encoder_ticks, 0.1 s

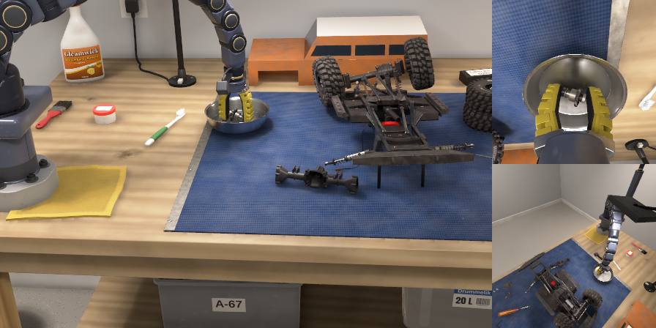R joints -19 24 -14 14 12 17 -37, 407 305 36, -1 0 -100, -97 23 0, 37. Camera 639 -1210 712, -12 88 -46, 99 12 -4
1831,2318,1885,2208,2179,2242,1623,37

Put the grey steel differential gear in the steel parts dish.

1832,2320,1884,2207,2176,2241,1626,32
